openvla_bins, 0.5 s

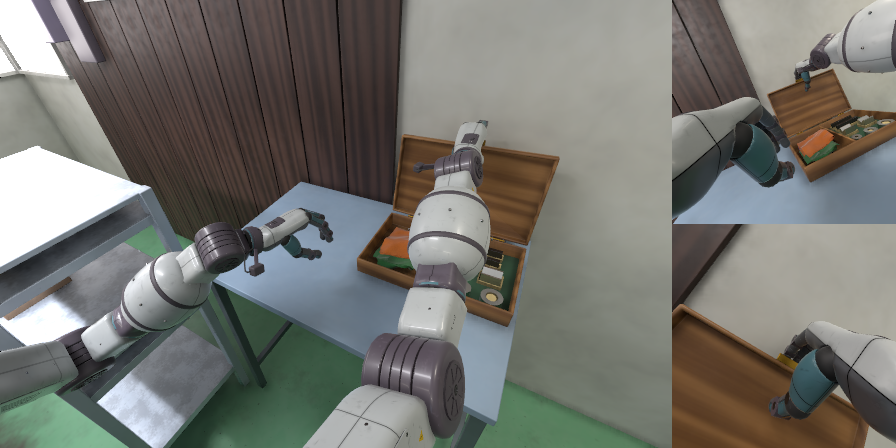R 380 -203 890, 43 12 89, 30 -95 -2, 67, tips 21 15 153, 30 103 155, 6 101 154. L -39 52 798, 59 44 67, -47 87 -15, 27, tips 21 -34 153, 30 -81 154, 6 -82 154. Base. Camera 1554, -8 -79 -61

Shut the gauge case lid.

123 129 120 119 126 132 139 128 128 128 128 127 128 128 128 128 128 128 128 128 128 128 57 128 128 128 128 128 128 128 128 128 128 128 128
